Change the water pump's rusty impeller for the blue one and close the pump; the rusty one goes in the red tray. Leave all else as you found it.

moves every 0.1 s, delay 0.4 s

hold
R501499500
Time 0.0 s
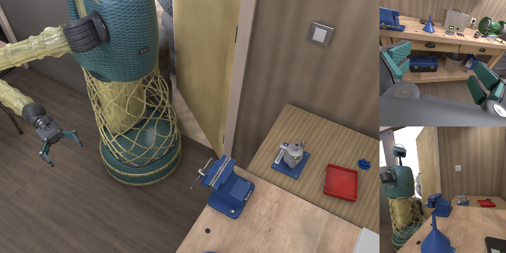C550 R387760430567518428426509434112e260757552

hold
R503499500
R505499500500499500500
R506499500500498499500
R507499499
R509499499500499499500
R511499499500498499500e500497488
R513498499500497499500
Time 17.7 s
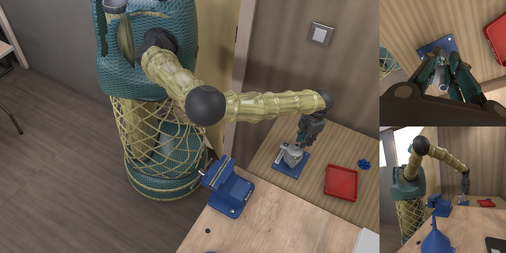C550 R618773456500600500526500403019e513674412

R500498501500553500500
R500499501501553500500
R500500500501553500500
R500500500500553500500e505482514
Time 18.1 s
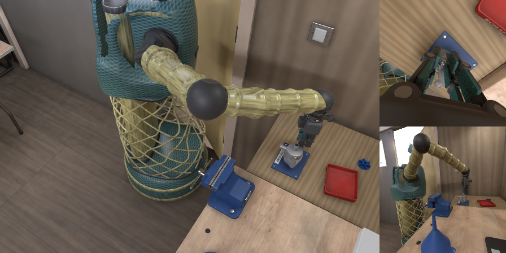C550 R618773456500600500467500406019e515665417

R500499501500554501500
R499499501500555501500e508480518
R500500501500556500500
R500500501500556500500
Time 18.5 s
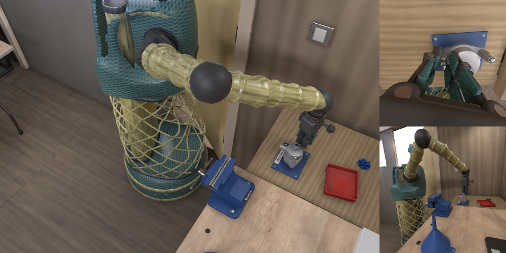C550 R618773456500600501410501457019e517657422

R500499501500556500500e510477524
R500499501500556501500
R499499500501556501500
R500500500500556500500e512478531
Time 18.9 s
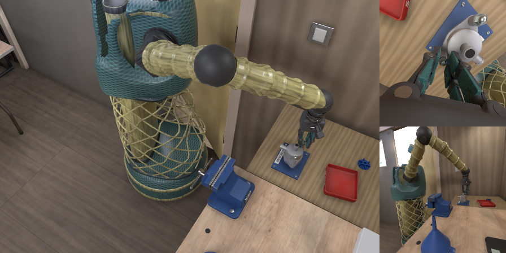C550 R618773456500600500412500547019e521647432

R500500501500556500500
R499499501500555500500
R500499500500556501500
R500499500500556501500e517484538
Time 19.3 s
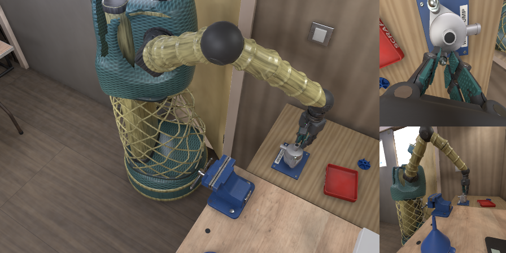C550 R618773456500600500466499594019e526637444

R500500501500556500500
R499500500500555500500
R500499500500555500500
R500499501500555500500e517493539
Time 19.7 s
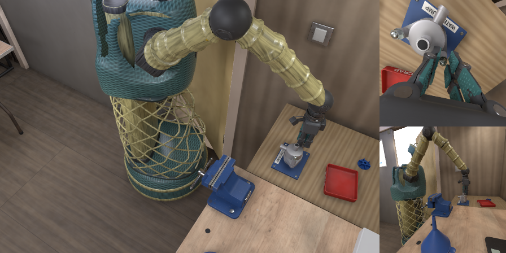C550 R618773456500600500557500582019e533629460

R500500501500555501500
R500500500500556501500
R500500500500556500500e518499540
R500499501500556500500
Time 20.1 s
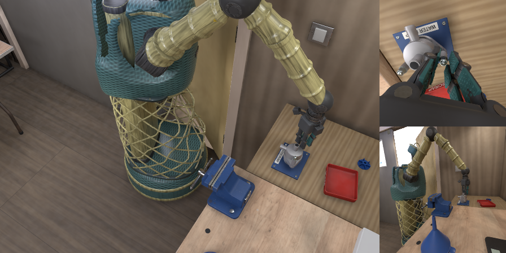C550 R618773456501600500597499524019e540625477

R499500500500556500500e517504539
R500500500500555501500
R500500501500552501500
R500499501499547500500e515507534
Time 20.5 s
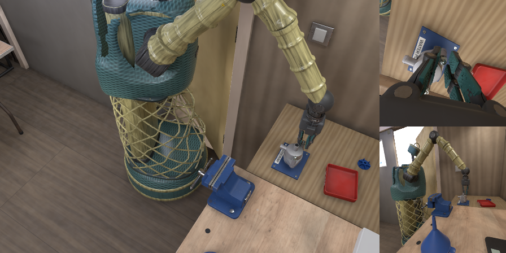C550 R618773456500600500583500444019e548624495

R499500500499540500500
R499500500500532500500
R500500500500520500500
R500500500500509500500
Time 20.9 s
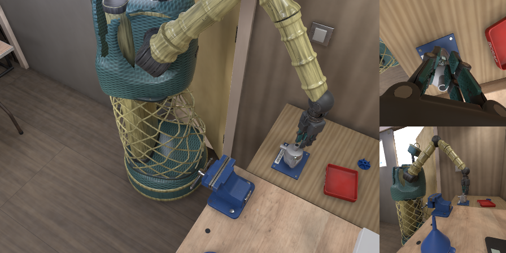C550 R618773457500600500509500400019e556627511

R500500501500502500500
R499500500
hold
hold
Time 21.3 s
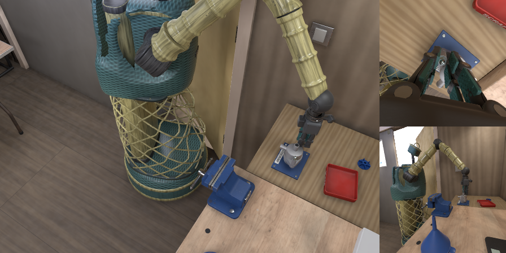C550 R618773457500600500476500403019e559630517

R500499501500500500481
hold
R500500500
hold
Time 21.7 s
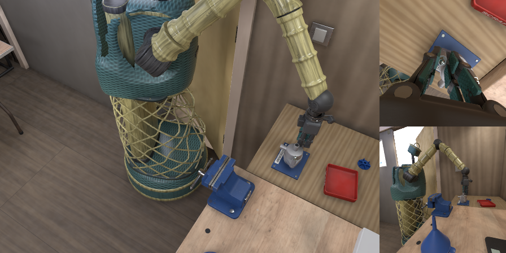C550 R618773457500600500476500403019e559629517

R499500500500497500500
R499500500500487500500
R499500500500476500500
R499500500500466500500
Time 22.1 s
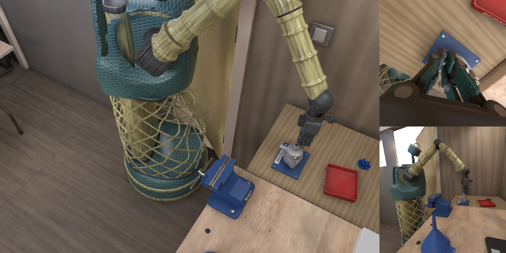C550 R618773457500600500476500403007e559629517

R499500500500459500500
R499500500500451500500
R499500500500446500500e481492458
R499500500501444500500
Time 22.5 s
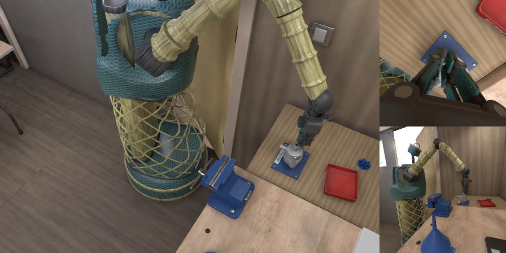C550 R618773457500600500501500400006e556627511

R499500500501443500500
R499500500501443500500
R499500500501444500500e481502455
R499500500501444500500
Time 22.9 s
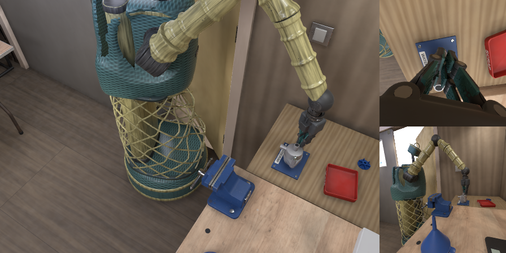C550 R618772457500600499567499426006e549624496

R499500500501443500500e480507454
R499500500500444500500
R499500500501444500500e481512455
R499500500501444500500
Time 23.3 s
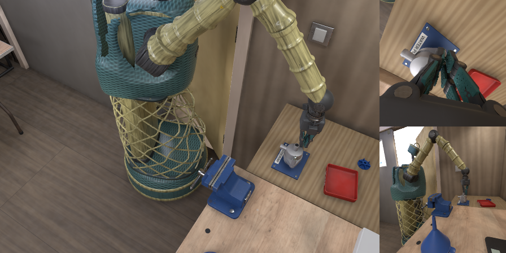C550 R618772456500600500600500501006e541624479

R499500500501444500500e481517455
R499500500500444500500
R499500500501444500500e482521457
R499500500501444500500
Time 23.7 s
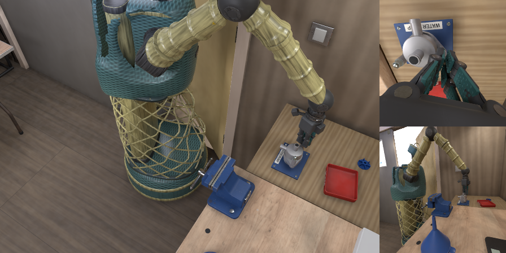C550 R618772456500600500566500575006e533629461

R499500500501444500500e484525461
R499500500500444499500
R499500500500444499500e486526467
R499500500500444500500
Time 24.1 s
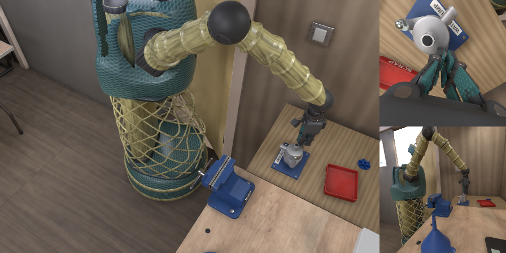C550 R618773456500600500488500599006e526637445

R499500500500444500500
R499500500500444500500e489526475
R499500500500444500500
R499500500500445500500
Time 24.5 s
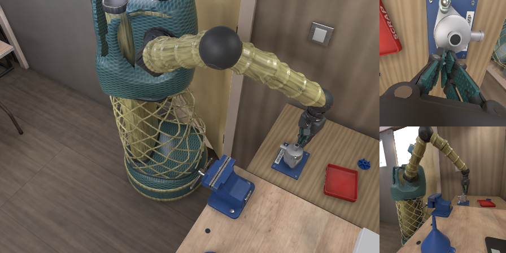C550 R618773456500600499413500549006e521647431

R499500500500447500500e494521484
R499500500500447500500
R499500500500447500500
R499500500500447500500e495518488
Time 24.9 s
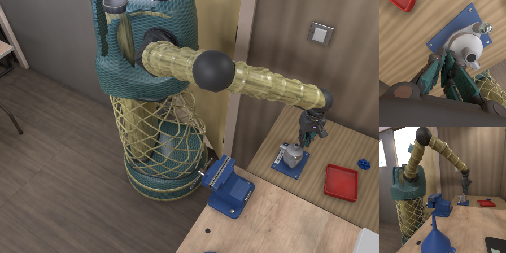C550 R618773456500600500402500478006e517657423

R499500500500447500500
R499500500500447499500e494527484
R499500500500447499500e493530483
R499500500500463499500
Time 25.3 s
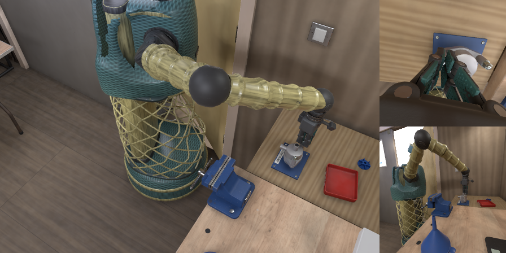C550 R618773456500600500456500410006e515665417

R499500500500484500500
hold
hold
R500500500500500500500
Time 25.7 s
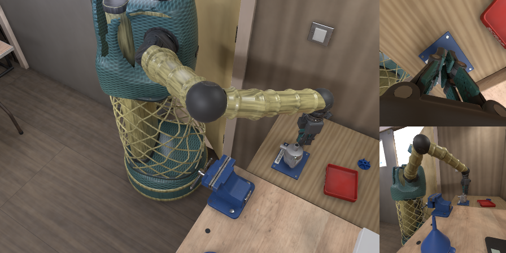C550 R618773456500600500525500403006e513674412

hold
hold
hold
hold
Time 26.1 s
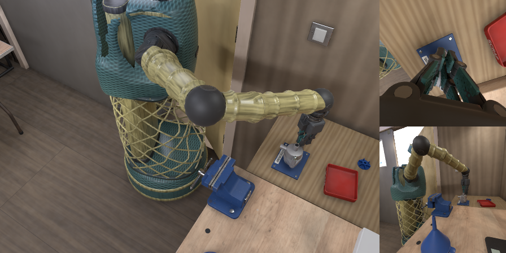C550 R618773456500600500529500404006e513674411

R499500500500501500513
R499500500500502500500
hold
R500499501500505500500
R500499501500523500500
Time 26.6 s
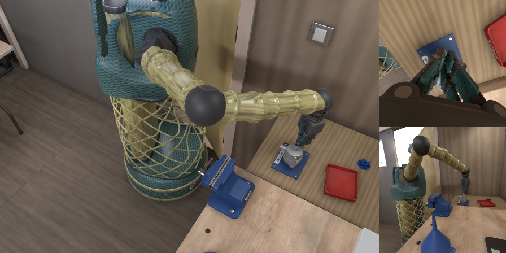C550 R617773456500600500529500404019e513674411

R500500501500543500500e502490505
R500499501500551500500
R500499501500552500500e503488507
R500499501500552501500
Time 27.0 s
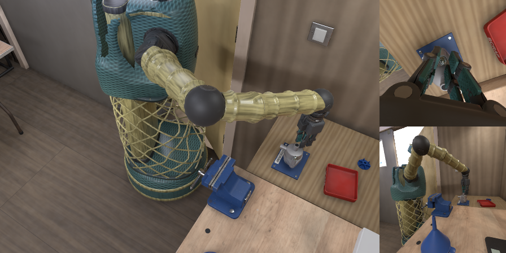C550 R617773456500600500505500400019e513673412

R500500501501552501500
R500499501501553500500e503485509
R500499501500553500500
R500499501500553500500e504484511
